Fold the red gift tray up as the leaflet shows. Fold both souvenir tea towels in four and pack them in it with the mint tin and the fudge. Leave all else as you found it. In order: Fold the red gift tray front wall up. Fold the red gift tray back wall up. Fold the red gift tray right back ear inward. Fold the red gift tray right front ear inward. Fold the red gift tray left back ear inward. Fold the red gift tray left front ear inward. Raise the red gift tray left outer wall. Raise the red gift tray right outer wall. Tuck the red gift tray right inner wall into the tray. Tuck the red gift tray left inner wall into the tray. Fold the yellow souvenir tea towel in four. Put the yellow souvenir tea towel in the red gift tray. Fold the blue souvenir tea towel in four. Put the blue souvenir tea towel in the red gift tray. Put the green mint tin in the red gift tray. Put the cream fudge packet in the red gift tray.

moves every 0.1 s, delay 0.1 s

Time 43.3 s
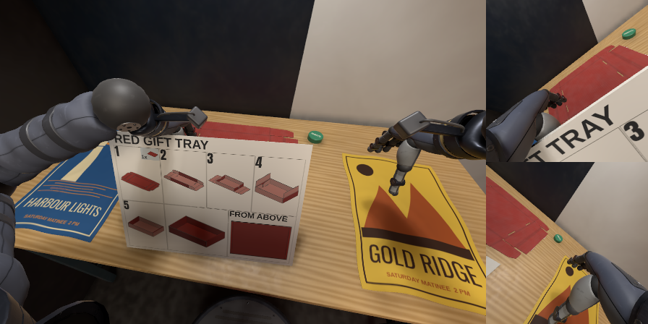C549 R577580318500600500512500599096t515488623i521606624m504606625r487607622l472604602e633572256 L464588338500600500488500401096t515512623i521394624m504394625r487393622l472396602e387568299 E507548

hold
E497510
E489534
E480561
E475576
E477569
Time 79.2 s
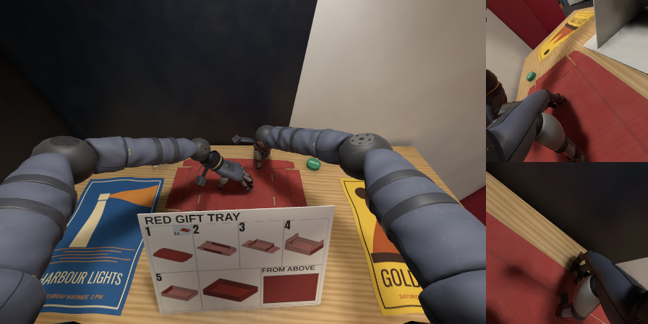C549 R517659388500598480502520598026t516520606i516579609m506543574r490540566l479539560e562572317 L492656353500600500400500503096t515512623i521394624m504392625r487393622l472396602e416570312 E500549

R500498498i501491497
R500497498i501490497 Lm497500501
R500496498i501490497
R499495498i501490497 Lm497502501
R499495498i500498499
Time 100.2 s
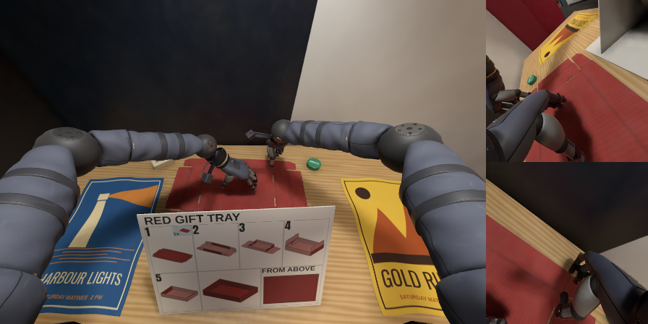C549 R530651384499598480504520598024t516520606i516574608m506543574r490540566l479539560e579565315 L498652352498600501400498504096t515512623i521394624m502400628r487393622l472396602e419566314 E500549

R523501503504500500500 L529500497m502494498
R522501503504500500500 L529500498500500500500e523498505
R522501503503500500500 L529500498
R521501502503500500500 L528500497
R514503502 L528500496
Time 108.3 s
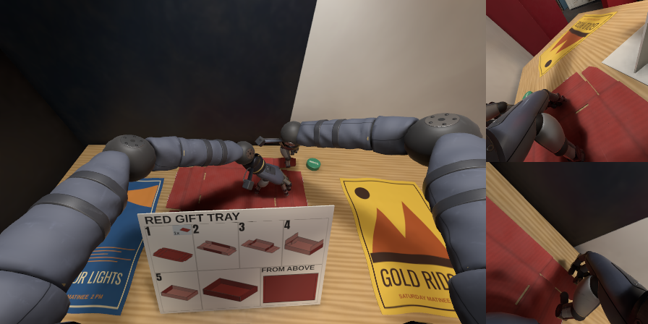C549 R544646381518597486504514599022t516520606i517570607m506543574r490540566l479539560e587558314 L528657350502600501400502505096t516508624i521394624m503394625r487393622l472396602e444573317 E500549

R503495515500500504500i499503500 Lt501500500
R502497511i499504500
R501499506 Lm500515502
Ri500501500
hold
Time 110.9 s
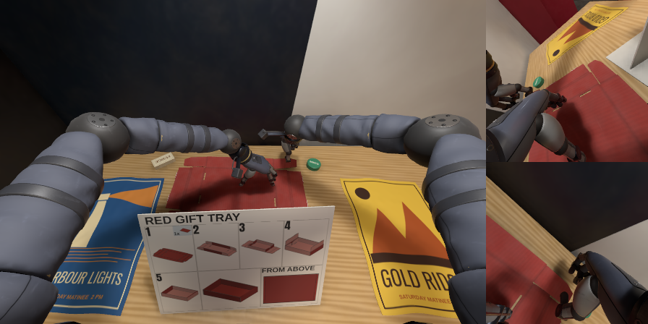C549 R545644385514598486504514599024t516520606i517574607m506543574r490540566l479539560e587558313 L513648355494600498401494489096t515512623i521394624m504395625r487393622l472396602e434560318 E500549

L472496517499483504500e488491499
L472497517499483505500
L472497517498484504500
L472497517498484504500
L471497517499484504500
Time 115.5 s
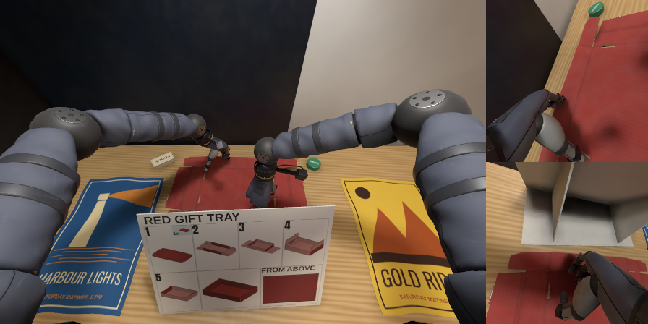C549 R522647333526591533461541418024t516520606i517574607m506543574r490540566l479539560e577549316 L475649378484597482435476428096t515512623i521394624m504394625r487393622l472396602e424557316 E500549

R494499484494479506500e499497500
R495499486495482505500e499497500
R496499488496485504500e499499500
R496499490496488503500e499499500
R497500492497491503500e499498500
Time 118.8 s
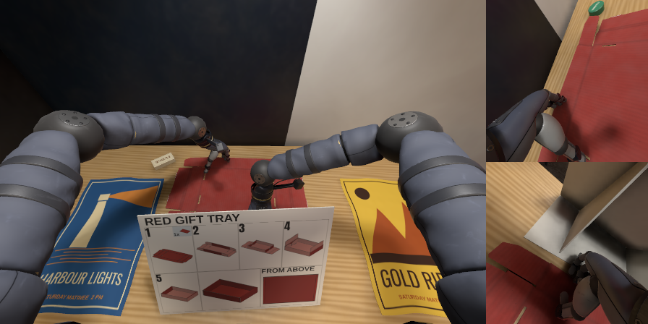C549 R518660321501596528495528404024t516520606i517573607m506543574r490540566l479539560e575559317 L475651379484597482435476428096t515512623i521394624m504394625r487393622l472396602e424558316 E500549

Ri500502501 L500503500
L500504499
L500504499
hold
hold
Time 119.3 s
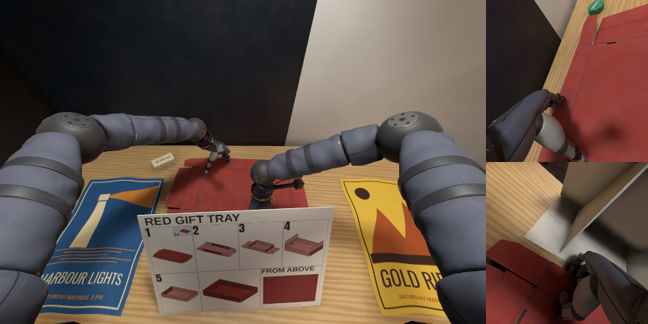C549 R518660321501596527495527404024t516520606i517573608m506543574r490540566l479539560e575559317 L475652379484597483435476428096t515512623i521394624m504393625r487393622l472396602e424559316 E500549

hold
R501500501503500500500 L500502500
R500500502505500500500e502498500
R500501505504500500500e504503499 L500502499
R501501507e503506499
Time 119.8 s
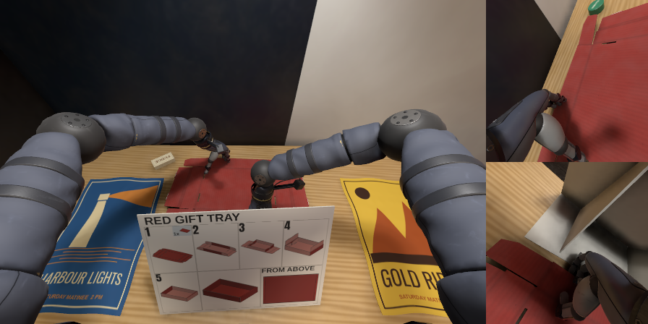C549 R518658322501595531495531405025t516520606i517575608m506543574r490540566l479539560e576558317 L475652379484597483435477428096t515512623i521394624m504393625r487393622l472396602e424559316 E500549

R501502509502500499500e502504499
R500501508
R500500508i500499500
R500500508
hold
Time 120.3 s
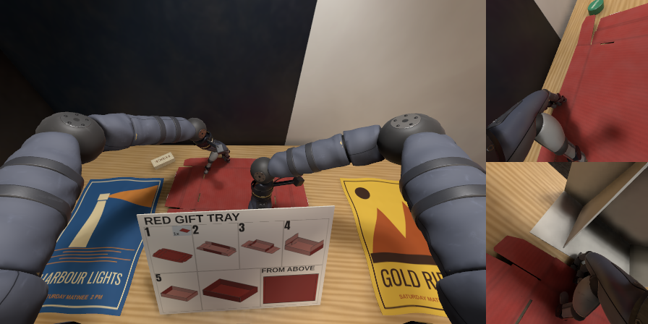C549 R519659326502595533495533406025t516520606i517575608m506544574r490540566l479539560e576560316 L475652379484597483435476428096t515512623i521394624m504394625r487393622l472396602e424559316 E500549

Ri500498499
Lm501500501
hold
L500500500
Ri500498499 L500495499
L500489497m501500500
Ri500498499 L500485497
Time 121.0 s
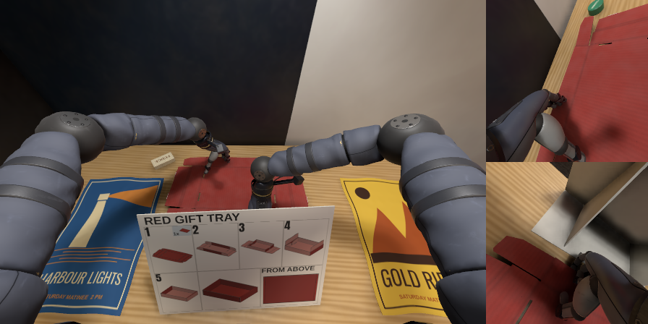C549 R519659326502594533495533406024t516520606i516575608m506543574r490540566l479539560e576560316 L475651378484597482435476428096t515512623i521394624m504394626r487393622l472396602e424559316 E500549

R500500500i500498499 L501486496500501500500m500500499
L504491492501506498500
L506498487501512497500
L506502484501515496500
Rm500501500 L507502483502515496500
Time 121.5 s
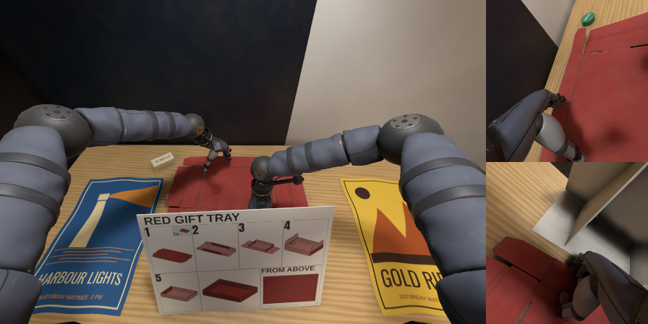C549 R518659326502594533495533406024t516520606i516574608m506543574r490540566l479539560e576560316 L476646375484598485428478434096t515512623i521394624m505394625r487393622l472396602e419555315 E500549

L507501484502515496500
L507501483502515496500
L507502483501515496500
Rm500500501 L507502484501515496500
L507502484502515496500e494508497
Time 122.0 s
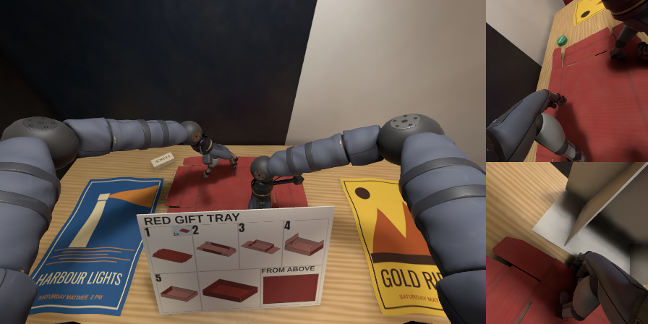C549 R519659326502594533495533406024t516520606i516574608m506544574r490540566l479539560e576561316 L480647365489599492410487459096t515512623i521394624m505394625r487393622l472396602e412561312 E500549

L507501484502514496500
L507502484502514496500
L507502484501515496500
Rm500500501 L507502484501515496500
L507501485501514496500
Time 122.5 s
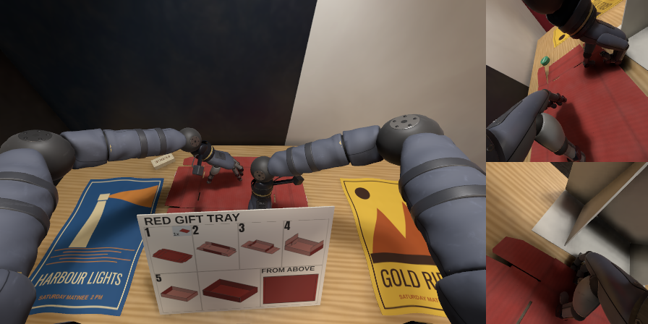C549 R519659326502594533495533406024t516520606i516574608m506544574r490540566l479539560e576561316 L484648358494600498402494483096t515512623i521394624m505394625r487393622l472396602e409565310 E500549

L504501490501508498500
hold
L500500500500500500500
hold
Ri500499499
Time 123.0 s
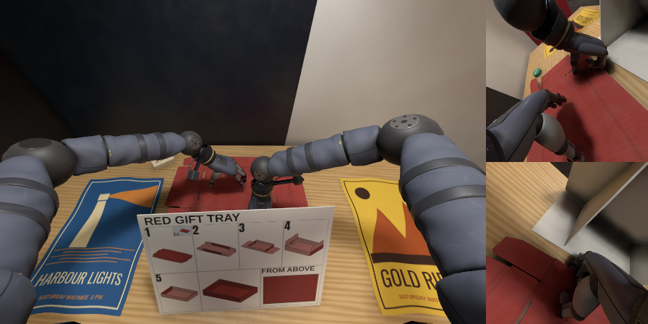C549 R519659326502594533495533406024t516520606i516574608m506543574r490540566l479539560e576561316 L486649353497600500400497496096t515512623i521394624m505394625r487393622l472396602e408568309 E500549

L500501499
L502505499500501500500
L504510499500502500500
L505512500500503500500
L505513499
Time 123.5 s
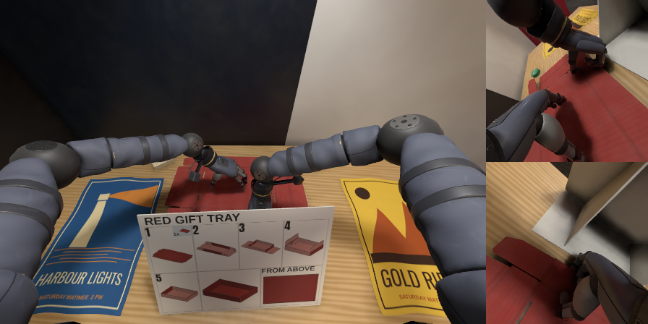C549 R519659326502594533495533406024t516520606i516574607m506543574r490540566l479539560e576561316 L487652353498600500400498498096t515512623i521394624m505394625r487393622l472396602e409570309 E500549

R500500501 L503510500500501500500
R501499502 L502507499
R501499503 L501506500m499500500e504501502
R501499504 L501508500
R500499504 L501509499
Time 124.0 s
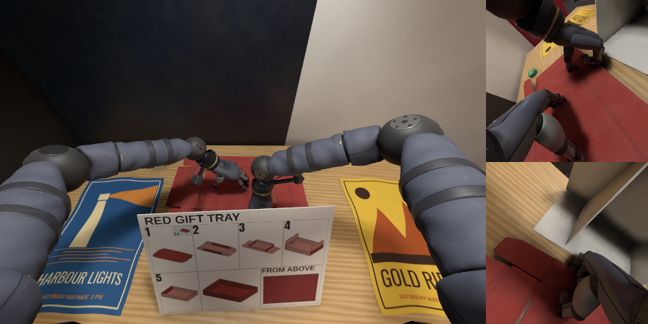C549 R519659328502594533495533406025t516520606i516575608m506544575r490540566l479539560e576561316 L489656354499600500400499499096t515512623i521394624m504395625r487393622l472396602e412573310 E500549

R500498504 L501510498m499498501
R499498504 L501510498
R499498504i500496499m500500499 L501511498
R499498504 L501513498m500496501
R499498505 L501514498m500495501
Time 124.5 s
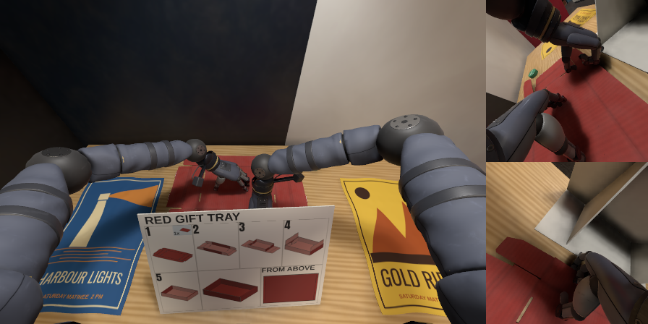C549 R519659329502594533495533406026t516520606i516577608m506544574r490540566l479539560e576561317 L490657354501600501400501499096t515512623i521394624m504397625r487393622l472396602e412575310 E500549

R499498505i500494498 Lm500493501
Ri501493498 Lm500492502
Ri501492497 Lm501491502
hold
Ri501492497 L500514497m501490501
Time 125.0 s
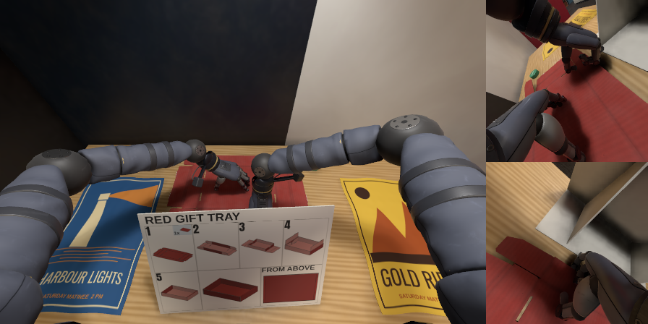C549 R519659329502594533495533406026t516520606i516576609m506544574r490540566l479539560e576561317 L490657355502600502400502498096t515512623i521394624m504397626r487393622l472396602e412575309 E500549

Ri500492497 Lm501490500
hold
R499495503499499501500i500492496
R500492504499498501500 L501514495m501491499
R500489506i501493496
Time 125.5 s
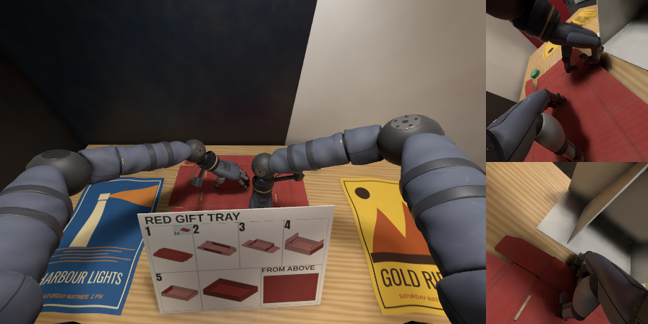C549 R520658330501594533497533406024t516520606i516574608m506544574r490540566l479539560e577561317 L490657355502600502400502498096t515512623i521394624m504394626r487393622l472396602e412575309 E500549

R500488508497500500500 L502514495
R499489509i501493496 L502513495t501500500
R499489510497500501500m500500501 Lm502497501
R499490512497500501500 Lm502498501
R499491513497500500500 Lt502500500
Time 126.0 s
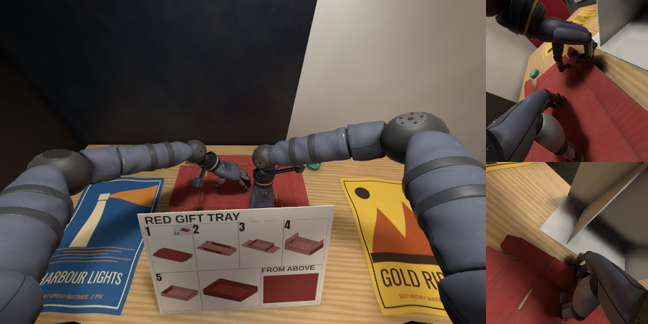C549 R520654332500595530498530405024t516520606i516574608m506543574r490540566l479539560e577559317 L490657354502600502400502498096t514513623i521394624m503390625r487393622l472396602e412575309 E500549

R499492514497501500500 Lm503499501
R499494515497501500500i501492496e493498502 Lt502499500m503500501
R499495515497500500500 Lt502499500m503501501
R498496515498500500500 Lm503503502
R498498516498501500500i501492497 Lm504504502
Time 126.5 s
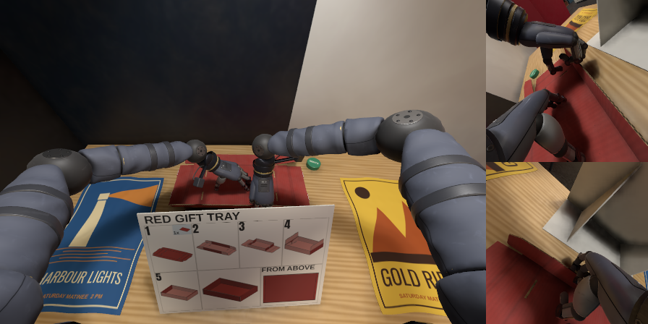C549 R520651338501597525498525403024t516520606i516574607m506543575r490540566l479539560e575559317 L491657354502600502400502498096t515513622i521394624m503388624r487393622l472396602e412575310 E500549

R499500516497501500500 Lt502498501m504505503
R500502516 Lt502497501m504506503
R500503516498500501500 L499512495t502496501m504507503
R500503513i500493499 Lt502496501m505508503
Lm505509503
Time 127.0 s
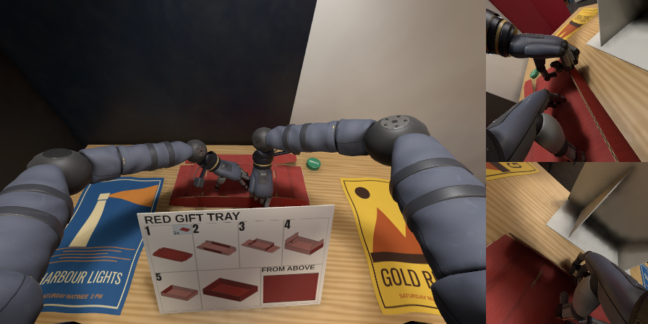C549 R520651344500598521498521402024t516520606i517573606m506544575r490540566l479539560e571562318 L491657354502600502400502498096t516511623i521394624m503389625r487393622l472396602e412575310 E500549

Lm505510503
Ri500493499
Ri500494499 Lt500497500m505511503
Ri500494500 Lm505512503
Ri500495500
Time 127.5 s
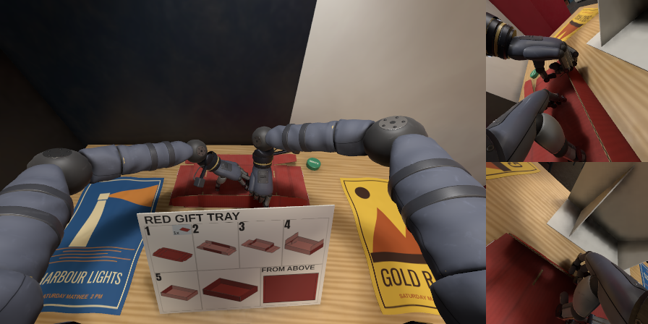C549 R520651344500598521498521402023t516520606i517572607m506544575r490540566l479539560e571562318 L491656354502600502400502497096t517510623i521394624m503390625r487393622l472396602e412575310 E500549

R500501501 Lt500497501m506513503
R500500497i500496499 L499512495t499498501m506514503
R501499494 L499512496
R502499493i499498499e504494500 L498511496m505514502
R502499490i499498500 Lm505514502
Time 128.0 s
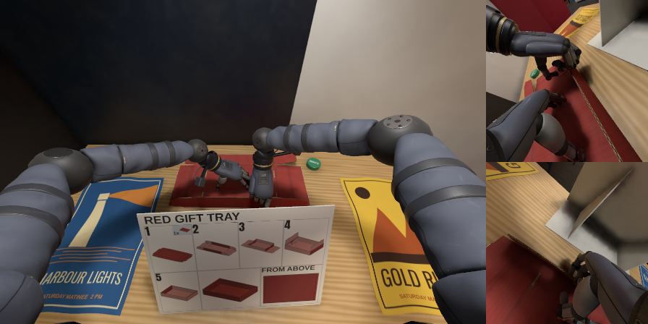C549 R520651341500598521497521402023t516520606i517571607m506544575r490540566l479539560e573561317 L491657354502600502400502498096t516509623i521394624m505392625r487393622l472396602e413575310 E500549

R501499484i499499500 L498511496
R501500485
Ri499500499 Lt499499500m502512503
R500501499 Lm502511503
R499501500499500500500i499501499
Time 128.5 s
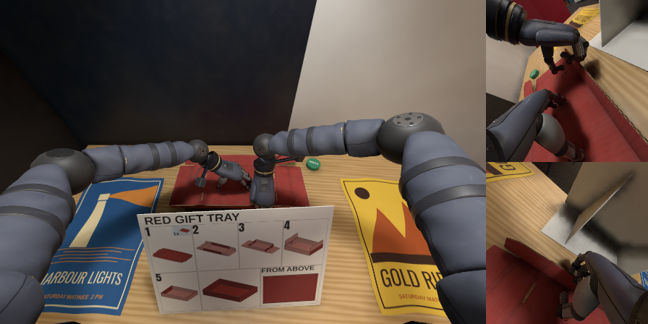C549 R520651336500598522497522402023t516520606i517572608m506544575r490540566l479539560e576560317 L492657354501600502400501498096t516508623i521394624m506395625r487393622l472396602e413575310 E500549

Lm501510503
R500500501 Lt500503500
Ri499500500 Lt500504500m501509503
Lm501509502
Lt500502500m500508502
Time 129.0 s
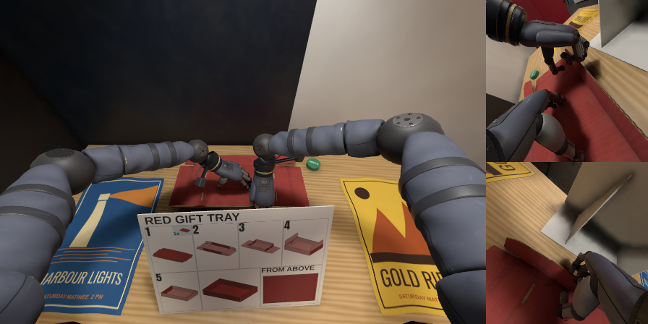C549 R520651335500598521497521402024t516520606i516574607m506544575r490540566l479539560e576560317 L492657354502600502400502498096t515511623i521394624m506396626r487393622l472396602e413575310 E500549

R500502502
R501505502 Lm500507502
R501505505
R501501513 Lm500506502
R500498520500499500500
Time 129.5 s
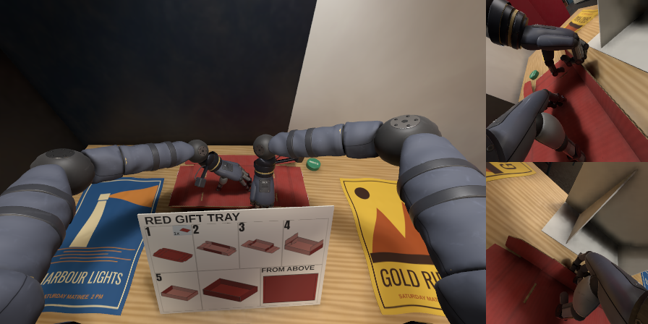C549 R520652337500598521497521402025t516520606i516575608m506544575r490540566l479539560e575561317 L492657354502600502400502499096t515512623i521394624m504396626r487393622l472396602e413576310 E500549

R500499522
R501502521e489501502 Lm501505502
R501505520
R501507519i500495499
R500510517i500493499 Lm501505501
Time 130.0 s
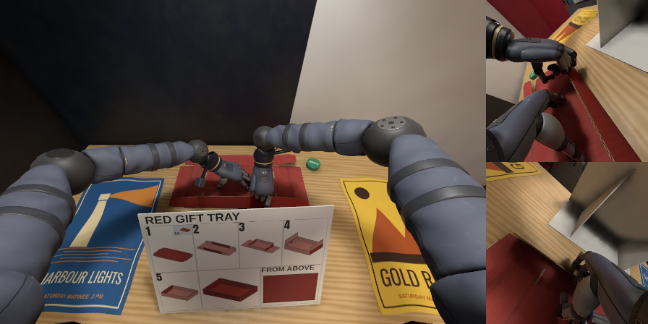C549 R521652346500598520498520402026t516520606i516578608m506544575r490540566l479539560e571562318 L492657354502600502400502499096t515512623i521394624m504395626r487393622l472396602e413576310 E500549

R500510514
R501506510i500492499 Lm501504501
Ri500491499
Ri501491499
Ri501490499 Lm502504502
R501501503i501490499
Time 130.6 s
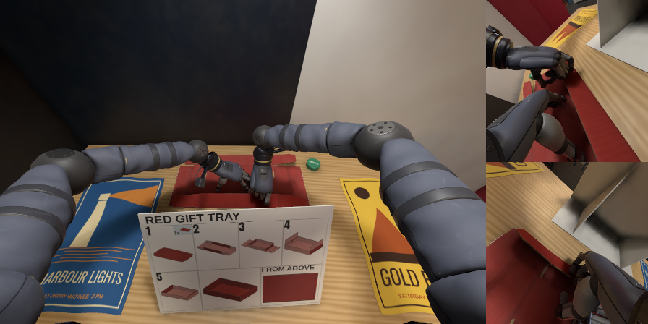C549 R521654349500598520498520402026t516520606i516577607m506544575r490540566l479539560e568565318 L491657354501600502400501498096t515512623i521394624m503394625r487393622l472396602e413576310 E500549

R500496496i501490499
R500493489i501491499 Lm502504503
R501494483i500495499
R501497481e512491499 Lm502504503
R501502481i499499500e509492499
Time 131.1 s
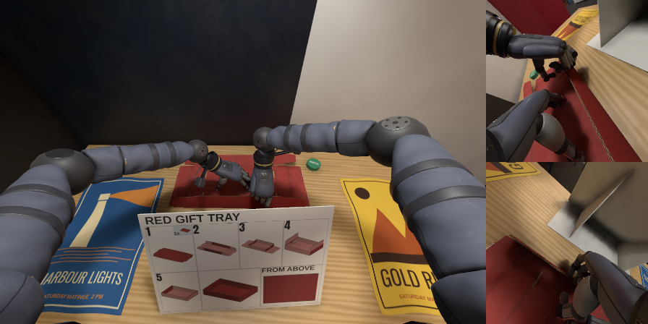C549 R521651342500598521498521402021t516520606i517568607m506544575r490540566l479539560e572562318 L492657354502600502400502498096t515512623i521394624m504394625r487393622l472396602e413575310 E500549

R501504485i499501500e507497499
R500503493i499502500
Ri499503500 L498511497m501503502
Ri499503500
Ri499503500
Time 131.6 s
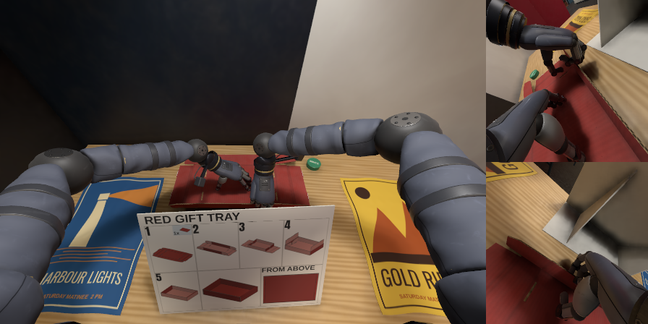C549 R521651337500598521498521402023t516520606i517571607m506544575r490540566l479539560e575560317 L491656354502600501400502498096t515512623i521394624m504394626r487393622l472396602e413575310 E500549

Ri499503500 Lm501503501
Ri499502501
R501502502
hold
hold
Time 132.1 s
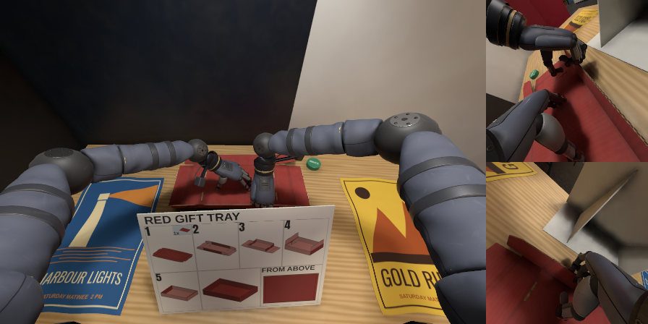C549 R521651337500598521498521402024t516520606i516575608m506544575r490540566l479539560e575560317 L491656354502600501400502498096t515512623i521394624m504394625r487393622l472396602e413575310 E500549

R500502495i500499499 Lm501502502
R500502489m500500499
R500499485
R500496486
R501497492
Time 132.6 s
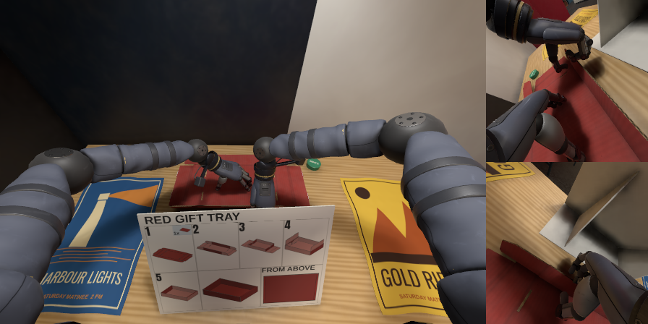C549 R520651332500598521498521402024t516520606i516574607m506544574r490540566l479539560e577560317 L491656354501600501400502498096t515512623i521394624m504394625r487393622l472396602e413575310 E500549

hold
R500501501
hold
R500499501500501500500
R503493502500505500500 L498510497
R506486503500509500500e510488498 L498509497
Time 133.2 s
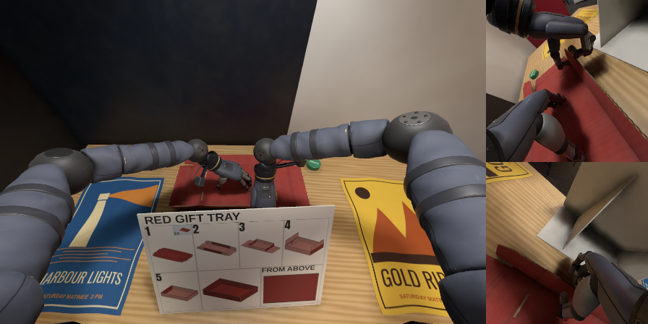C549 R521650330500598521497521402024t516520606i516574607m506544574r490540566l479539560e579558316 L491656354502600501400502499096t515512623i521394624m504394625r487393622l472396602e413575310 E500549

R508482504499510500500 L499508497
R507483504499511500500 L499507497
R505490507500513500500 L499507496
R503497510500516500500 L499508495
R502500511499517500500 L498508493
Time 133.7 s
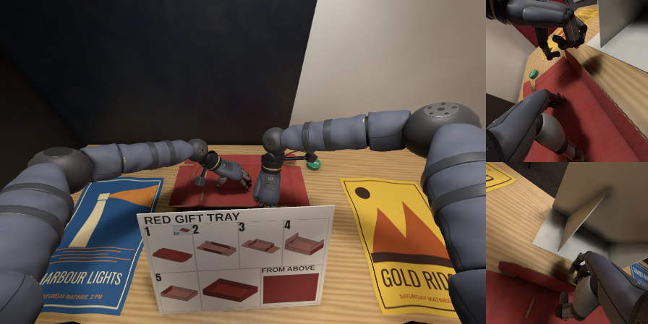C549 R524642333505598520476521405024t516520606i516574607m506544574r490540566l479539560e585554314 L491656354501600501400501498096t515512623i521394624m503394626r487393622l472396602e413574310 E500549

R502500511499517501500e504499499 L498508492
R502500510500517501500e504498499 L498508492m503503501
R502499511500517500500 L499508492
R502499511500516500500 L499508492m504504501
R502500511500516501500 L498507492m504504501
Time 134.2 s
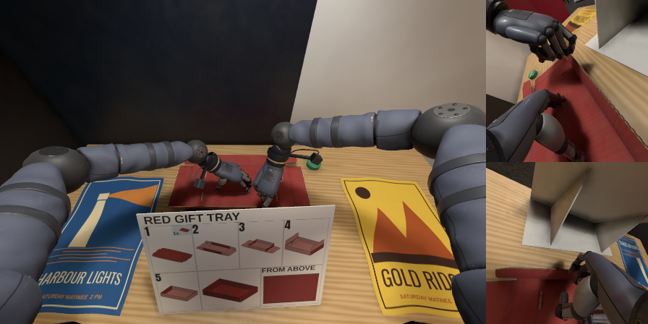C549 R525641337510598517449520416024t516520606i516574607m506544574r490540566l479539560e587553313 L491656352501600501400501498096t515512623i521394624m502392625r487393622l472396602e411574309 E500549

R502500511500517501500 L498507493m504505501
R502500511500517500500 L498507492
R502500510500517500500 L498507492m504506501
R502500510500516501500e504497498 L498507493e504496502
R502500511500516501500 L498505494m504506502
